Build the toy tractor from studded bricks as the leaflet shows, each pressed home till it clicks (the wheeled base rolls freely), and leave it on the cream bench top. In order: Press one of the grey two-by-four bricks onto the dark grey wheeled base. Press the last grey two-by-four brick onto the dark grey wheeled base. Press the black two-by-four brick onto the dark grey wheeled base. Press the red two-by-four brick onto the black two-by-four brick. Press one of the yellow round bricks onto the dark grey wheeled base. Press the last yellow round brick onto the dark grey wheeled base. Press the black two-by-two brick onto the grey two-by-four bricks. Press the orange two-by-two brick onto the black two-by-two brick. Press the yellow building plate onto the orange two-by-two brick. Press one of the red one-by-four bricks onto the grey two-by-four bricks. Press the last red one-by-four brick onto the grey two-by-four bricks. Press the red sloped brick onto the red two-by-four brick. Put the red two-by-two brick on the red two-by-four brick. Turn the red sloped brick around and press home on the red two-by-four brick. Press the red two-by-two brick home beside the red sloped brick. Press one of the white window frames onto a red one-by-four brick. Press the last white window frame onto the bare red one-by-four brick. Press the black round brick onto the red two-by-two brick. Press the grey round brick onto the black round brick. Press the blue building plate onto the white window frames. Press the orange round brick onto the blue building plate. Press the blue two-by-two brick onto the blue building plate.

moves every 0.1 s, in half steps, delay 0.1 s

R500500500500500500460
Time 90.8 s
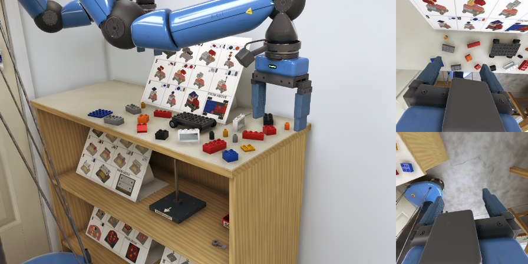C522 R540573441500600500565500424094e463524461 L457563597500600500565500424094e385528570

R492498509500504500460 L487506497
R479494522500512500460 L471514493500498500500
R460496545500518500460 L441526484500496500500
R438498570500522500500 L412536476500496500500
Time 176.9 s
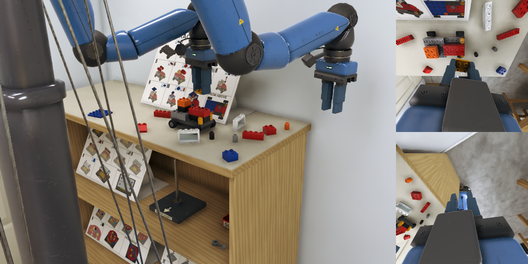C522 R587587502500600500556500417024e521539458 L499585548500600500565500424030e428545517

L445524560500480500500
L467530538503486501500
L485528518503492501500
L496518505
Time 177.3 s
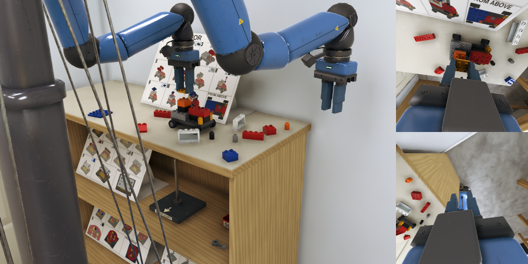C522 R587587503500600500556500417024e521539458 L487589562500600500576500435030e423546517

L500508500
L500502500
hold
hold
L500506500
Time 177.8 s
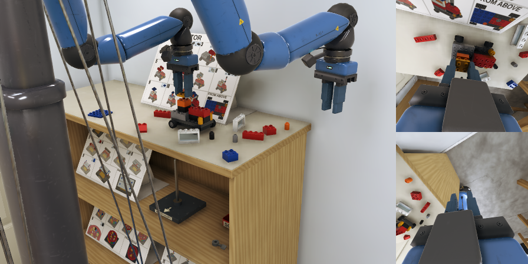C522 R587588502500600500556500417024e521539458 L487592562500600500577500436030e422546517

L500512500
L499510498
L499506498
hold
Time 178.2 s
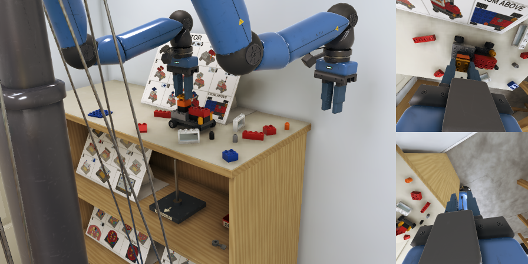C522 R587588502500600500556500417024e521539458 L487593562500600500577500436030e422546517

L500502500
L500502500
L500504500
hold
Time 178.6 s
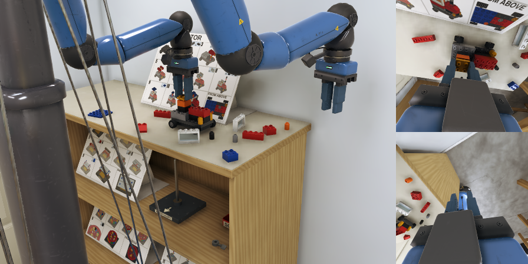C522 R587587502500600500556500417024e521539458 L487594562500600501577500436030e422546517

L500508500498502501500
L500514500
L498520501
L498526501
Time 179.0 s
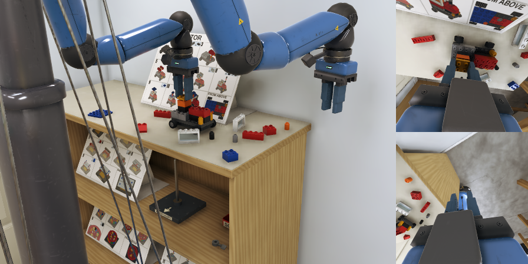C522 R587587502500600500556500417024e521539458 L487594562501600501576500435030e422546517

L498530501
hold
hold
L498512501
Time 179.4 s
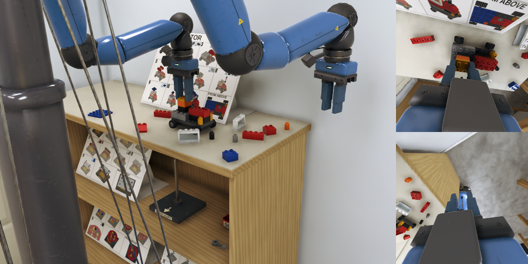C522 R587587502500600500556500417024e521539458 L487595562500600500576500435030e422546517

L498504501
L498502501
hold
hold
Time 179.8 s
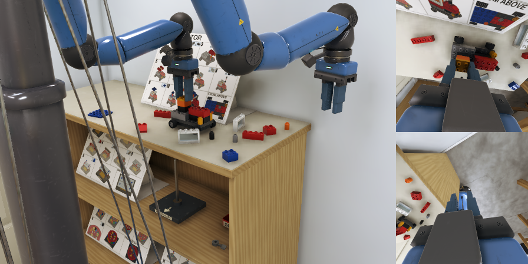C522 R587588503500600500556500417024e521539458 L487595562500600500576500435030e422546517

hold
L498502501501500502510
hold
hold
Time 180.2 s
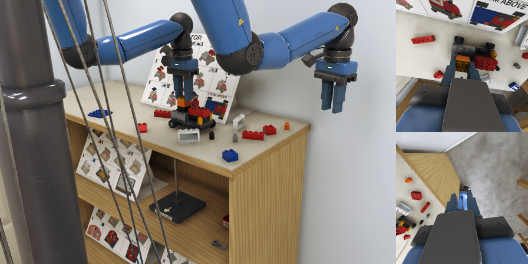C522 R587587502500600500556500417024e521539458 L487595562500600501576500435030e422546517

hold
hold
hold
L500488500
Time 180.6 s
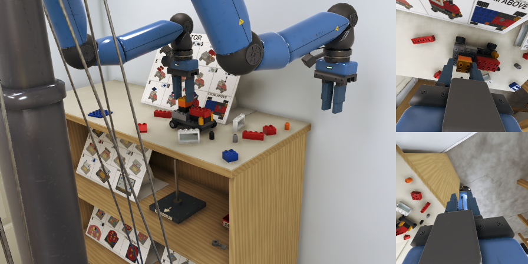C522 R587587502500600500556500417024e521539458 L487595562500600500576501435040e422546517

L500472500
L496458505500496500500
L486454515500492500500
L470466536500486500539
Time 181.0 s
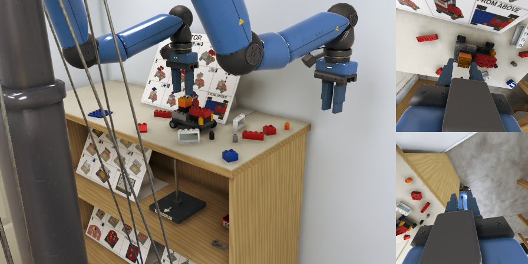C522 R587587502500600500556500417024e521539458 L486588563500600500577501437040e422546517

L452492561500480500500
L443520576500476500500
L439542581500476500500
L446560569500478500500
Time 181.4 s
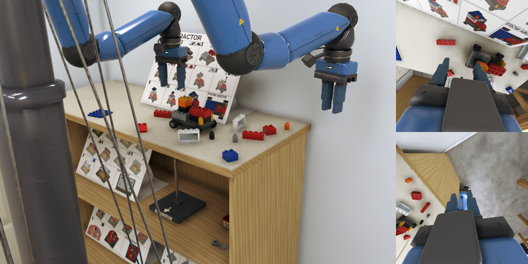C522 R587587502500600500556500417024e521539458 L475589577500600500586500449066e421545520

L459574552500482500500
L473572532500488500500
L486558515500492500500
L495540508
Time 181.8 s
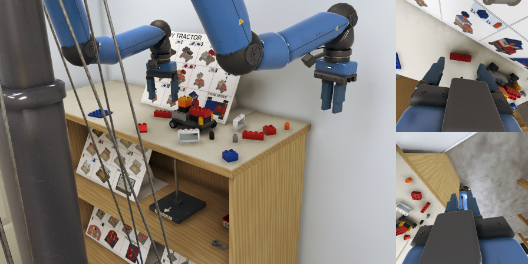C522 R587587503500600500556500417024e521539458 L467604587500600499592500460079e420545523

L499522503
L500510500503500501500
hold
hold
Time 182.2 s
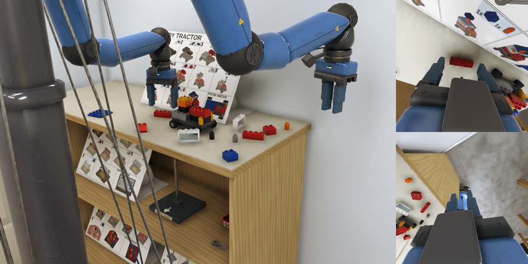C522 R587588502500600500556500417024e521539458 L467608588500600500592500461079e420545524

L500500500
hold
L500504500
L500510500
L500518500
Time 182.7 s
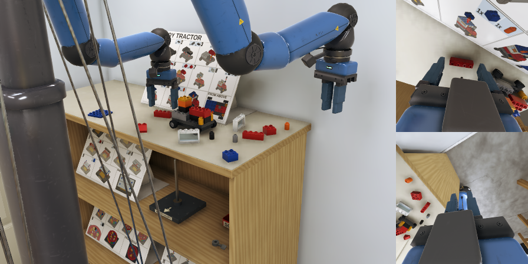C522 R587588502500600500556500417024e521539458 L467609588500600500592500461079e420545523

L500524500
L500524500
L499520498
L500514500500498500460
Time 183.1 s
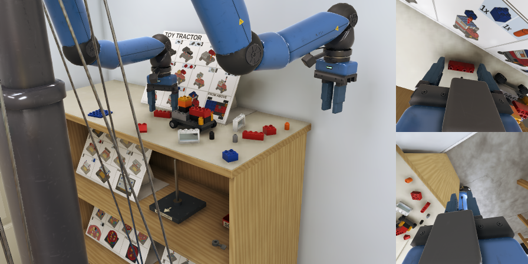C522 R587587502500600500556500417024e521539458 L467613588500600500592500461079e420545524

L500508500500498500460
L500504500500500500460
L499502498500500500460
L499500498499500498460
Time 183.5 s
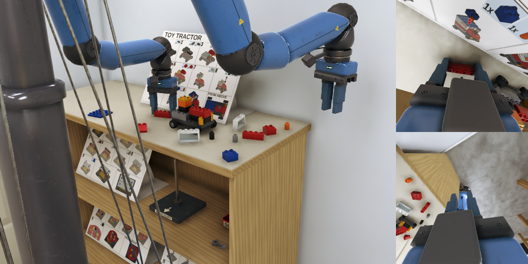C522 R587587502500600500556500417024e521539458 L467616588500600500592500462062e420545524

L500500500499500498490
L500500500500500500490
L500500500500500500490
hold
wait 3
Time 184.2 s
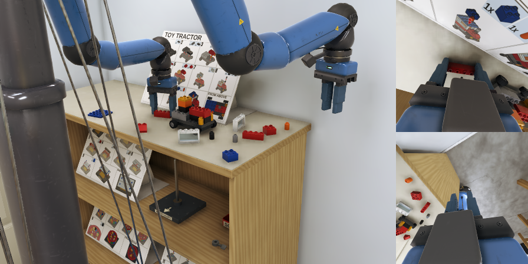C522 R587588502500600500556500417024e521539458 L467616588500600500592500462062e420545524

hold
L500482500
L500458500
L502428496500502500500
L511406491500506500500
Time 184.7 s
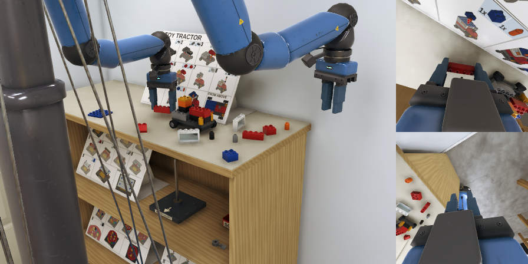C522 R587588503500600500556500417024e521539458 L467609588500600500592500462062e420545524

L531400477500512500500
L550406463500518500500
L570424449498524501500
L581444440498526501500
